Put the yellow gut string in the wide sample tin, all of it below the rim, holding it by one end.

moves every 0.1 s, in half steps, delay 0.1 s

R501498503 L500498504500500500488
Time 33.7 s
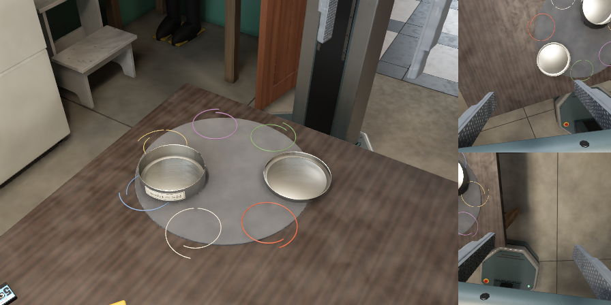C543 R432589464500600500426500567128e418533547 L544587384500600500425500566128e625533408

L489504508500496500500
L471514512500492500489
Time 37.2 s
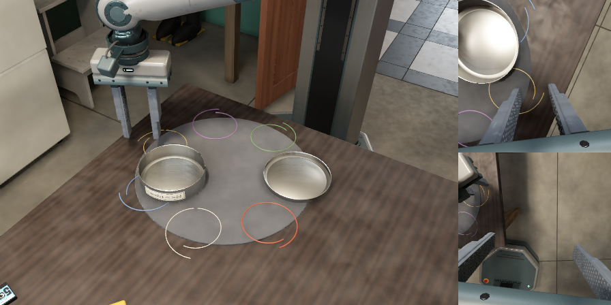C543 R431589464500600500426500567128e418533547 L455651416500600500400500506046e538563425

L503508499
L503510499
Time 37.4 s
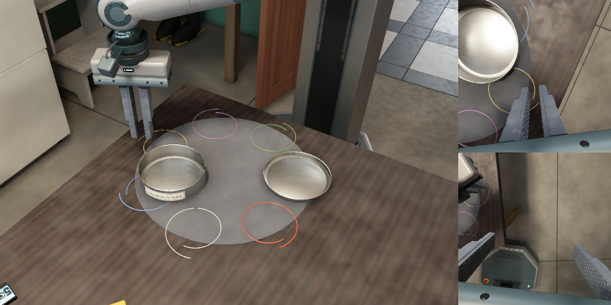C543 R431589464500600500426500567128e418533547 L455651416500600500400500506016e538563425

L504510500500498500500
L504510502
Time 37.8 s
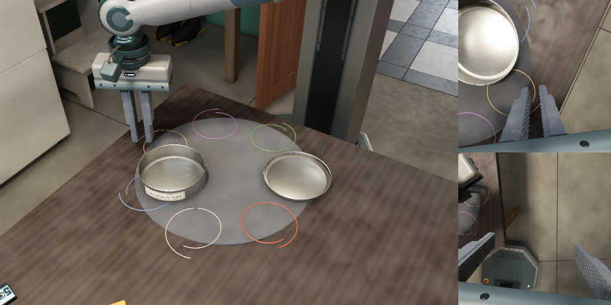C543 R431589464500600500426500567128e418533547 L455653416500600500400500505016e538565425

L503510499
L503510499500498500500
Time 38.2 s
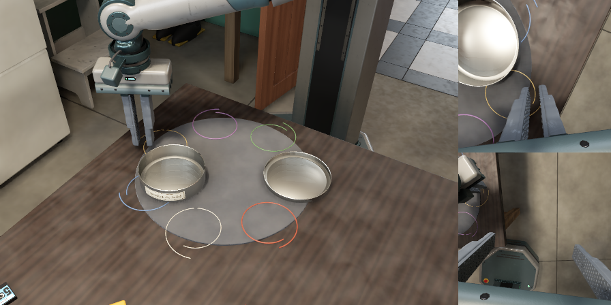C543 R431589464500600500426500567128e418533547 L455655416500600500400500504016e538566425

L502510501
L504508502
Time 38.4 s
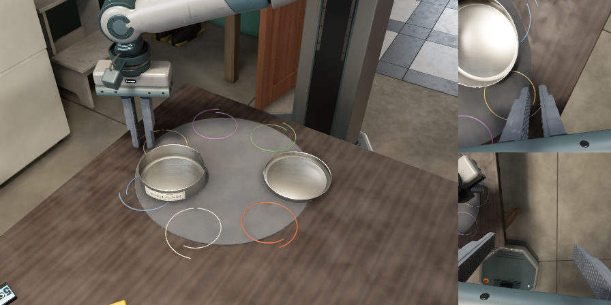C543 R431589464500600500426500567128e418533547 L455657416500600500400500503016e538567425

L504508502
L504498502
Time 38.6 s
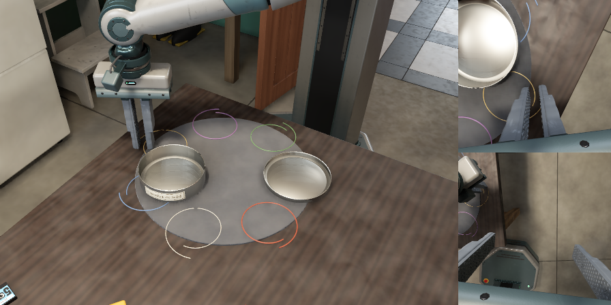C543 R431589464500600500426500567128e418533547 L455657416500600500400500503016e538567426

hold
hold
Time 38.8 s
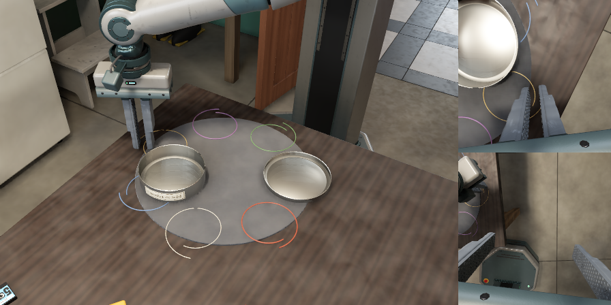C543 R431589464500600500426500567128e418533547 L455657416500600499400500503015e537567426

hold
hold
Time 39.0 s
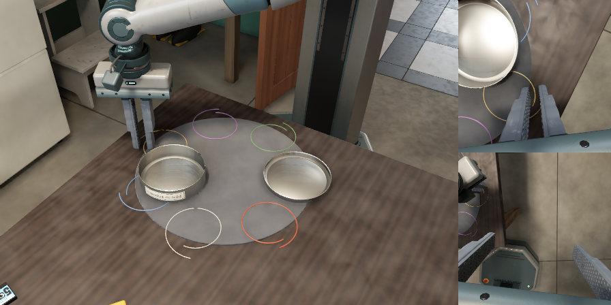C543 R431589464500600500426500567128e418533547 L455657416500600500400500503016e538567426

hold
L502498501500500500494
hold
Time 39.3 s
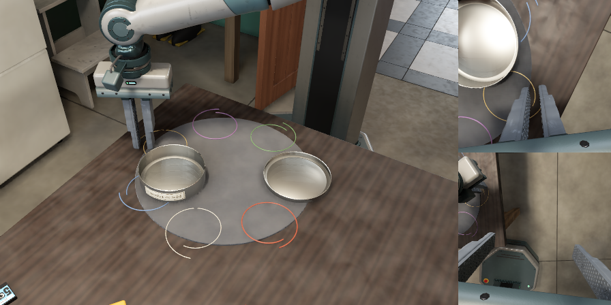C543 R431589464500600500426500567128e418533547 L455657416500600500400500503016e538567425

L502500501
hold
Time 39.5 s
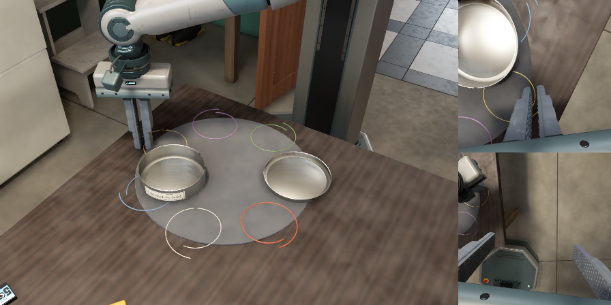C543 R431589464500600500426500567128e418533547 L455657416501600500400501503009e537567426

L504500502499500502491
hold
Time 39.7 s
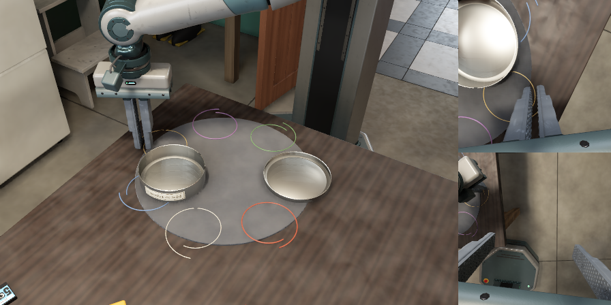C543 R431589464500600500426500567128e418533547 L456657416501600500400501503000e537567426

hold
L502500501
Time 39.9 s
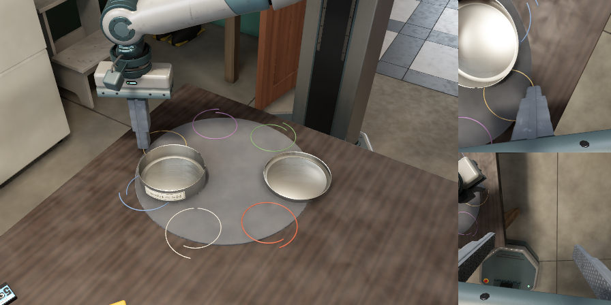C543 R431589464500600500426500567128e418533547 L456657416500600499400500503000e538567425

hold
hold
L499496515
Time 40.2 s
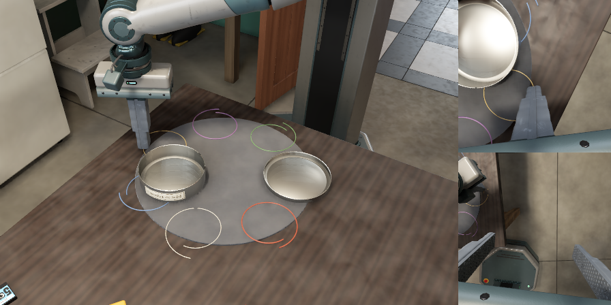C543 R431589464500600500426500567128e418533547 L456657416500600499400500503000e538567425

L494494530
L489488548
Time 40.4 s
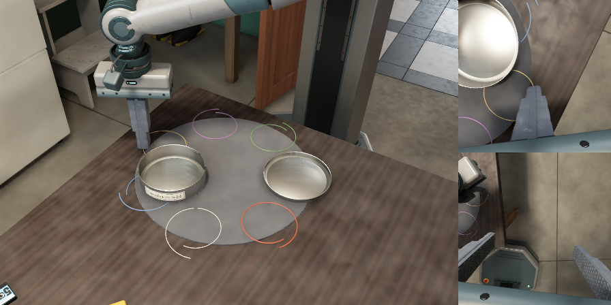C543 R431589464500600500426500567128e418533547 L455657416500600499400500503000e538567425

L488480554
L489462548
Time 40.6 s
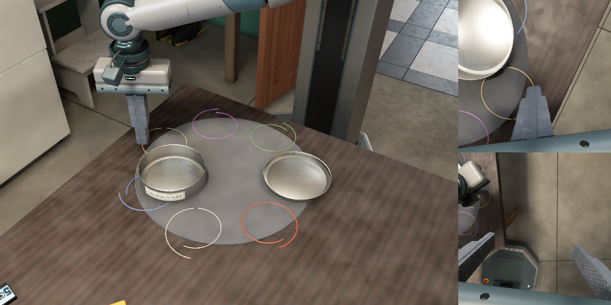C543 R431589464500600500426500567128e418533547 L454657420500600499400500503000e537567426

L493444535502500501500
L502426505
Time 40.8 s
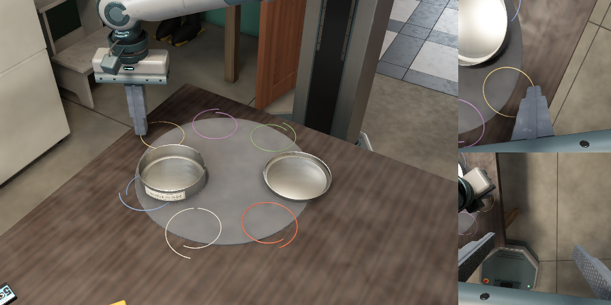C543 R431589464500600500426500567128e418533547 L453654425500600499400500503000e536565426

L512422472
L522440439
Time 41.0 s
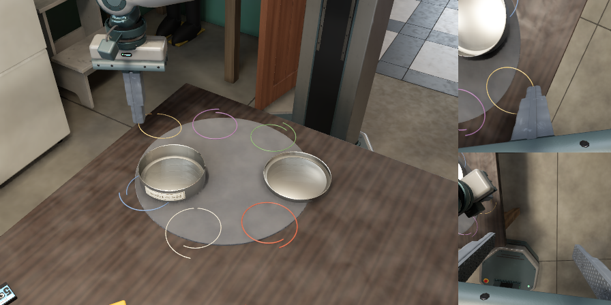C543 R431589464500600500426500567128e418533547 L453648426500600499400500503000e537561426

L531466417
L536490406
